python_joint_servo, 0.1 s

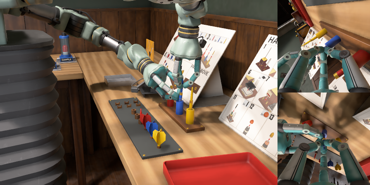R joints 93 22 -107 73 -102 85 -57, 588 -112 897, -2 10 -99, -16 -98 -10, 1, tips 0 -7 146, 8 4 146, -8 5 146. L joints 69 21 -100 72 -25 23 79, 583 -90 855, 19 -91 -38, -7 37 -93, 0, tips 0 10 146, 8 -1 146, -5 -2 145. Torso joints 362. Base. Camera 82 -823 1164, 42 85 -32, 89 -45 -1
right.servo_j([1.631, 0.378, -1.870, 1.275, -1.786, 1.491, -0.995])
right.gripper.move(0.001)
right.move_thumb(0.000, -0.007, 0.146)
right.move_index(0.008, 0.004, 0.146)
right.move_middle(-0.008, 0.005, 0.146)
left.servo_j([1.211, 0.363, -1.749, 1.265, -0.428, 0.409, 1.386])
left.gripper.move(0.000)
left.move_thumb(0.000, 0.010, 0.146)
left.move_index(0.008, -0.001, 0.146)
left.move_middle(-0.005, -0.002, 0.145)
torso.move(0.362)
base.move(0.000, 0.000, 0.000)

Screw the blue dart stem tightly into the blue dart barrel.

right.servo_j([1.608, 0.385, -1.832, 1.281, -1.834, 1.518, -0.258])
right.gripper.move(0.000)
right.move_thumb(0.000, 0.003, 0.141)
right.move_index(-0.006, -0.003, 0.138)
right.move_middle(0.005, -0.002, 0.138)
left.servo_j([1.211, 0.358, -1.750, 1.262, -0.428, 0.411, 1.386])
left.move_thumb(0.000, 0.007, 0.145)
left.move_index(0.004, 0.002, 0.144)
left.move_middle(-0.002, -0.001, 0.144)
